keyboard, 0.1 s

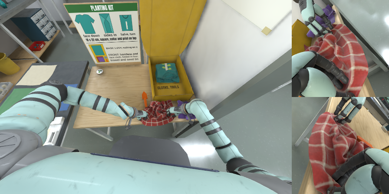R 172 648 253, 0 100 0, -93 0 36, 12, tips 13 27 105, 18 52 106, 4 52 105. L -24 649 228, 0 100 0, -95 0 -33, 16, tips 12 -23 105, 17 -51 106, 3 -51 105. Base. Head 7 55. Camera 1441, 0 85 53, 100 1 0

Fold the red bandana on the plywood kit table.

R> a1 x9 thumb 0 1 0 index 0 -1 0 middle 0 -2 0 L> d1 x11 thumb 0 -2 0 index 0 2 0 middle 0 2 0
